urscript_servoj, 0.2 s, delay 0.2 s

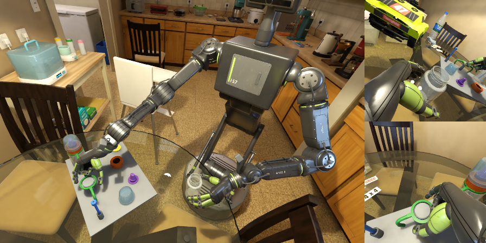R joints 53 18 -35 44 10 -47 87, 747 -283 74, 45 33 -83, 58 -81 -1, 49, tips 15 3 125, 15 90 126, 6 43 74, -10 40 66, -21 39 60. L joints 18 35 -48 99 9 -17 104, 500 45 60, 23 -88 -42, -97 -25 0, 92, tips 15 7 124, 21 -100 125, 4 -100 125, -12 -101 122, -28 -101 104. Torso joints 423. Base. Camera 855 182 693, -65 -42 -64, -60 80 8
servoj([0.9336, 0.3082, -0.6147, 0.7667, 0.1718, -0.8210, 1.5201]) # right
rq_move(124) # right
set_thumb([0.015, 0.003, 0.125]) # right
set_index([0.015, 0.090, 0.126]) # right
set_middle([0.006, 0.043, 0.074]) # right
set_ring([-0.010, 0.040, 0.066]) # right
set_little([-0.021, 0.039, 0.060]) # right
servoj([0.3092, 0.6136, -0.8420, 1.7299, 0.1542, -0.2975, 1.8066]) # left
rq_move(10) # left
set_thumb([0.015, 0.007, 0.124]) # left
set_index([0.021, -0.100, 0.125]) # left
set_middle([0.004, -0.100, 0.125]) # left
set_ring([-0.012, -0.101, 0.122]) # left
set_little([-0.028, -0.101, 0.104]) # left
set_torso([0.423])
set_base([0.000, 0.000, 0.0000])

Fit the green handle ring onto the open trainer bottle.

servoj([0.9347, 0.3092, -0.6144, 0.7702, 0.1752, -0.8229, 1.5149]) # right
rq_move(163) # right
set_thumb([0.015, 0.013, 0.125]) # right
set_index([0.015, 0.079, 0.126]) # right
set_ring([-0.010, 0.041, 0.066]) # right
servoj([0.3071, 0.6052, -0.8334, 1.7261, 0.1493, -0.3060, 1.8066]) # left
rq_move(73) # left
set_thumb([0.015, -0.006, 0.124]) # left
set_index([0.021, -0.088, 0.125]) # left
set_middle([0.004, -0.088, 0.125]) # left
set_ring([-0.012, -0.088, 0.122]) # left
set_little([-0.027, -0.091, 0.108]) # left
